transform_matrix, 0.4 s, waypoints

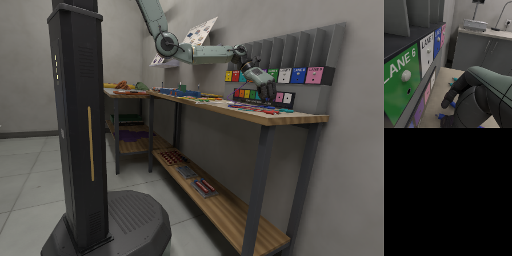R 565 -442 891, 41 -16 -90, -40 -91 -3, 6, tips 12 33 149, 27 64 148, 8 52 89, -13 49 80. Base. Camera -310 -827 934, 69 69 -23, 72 -69 7
matrix: 0.815 -0.405 0.414 0.565 -0.374 -0.914 -0.156 -0.442 0.442 -0.028 -0.897 0.891; gripper: 0.006; thumb: 0.012 0.033 0.149; index: 0.027 0.064 0.148; middle: 0.008 0.052 0.089; ring: -0.013 0.049 0.080
base: 0.000 0.000 0.000

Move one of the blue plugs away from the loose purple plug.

matrix: 0.843 -0.336 0.420 0.572 -0.306 -0.942 -0.141 -0.443 0.443 -0.010 -0.896 0.887; gripper: 0.027; thumb: 0.022 0.024 0.128; index: 0.022 0.085 0.130; middle: 0.007 0.053 0.089
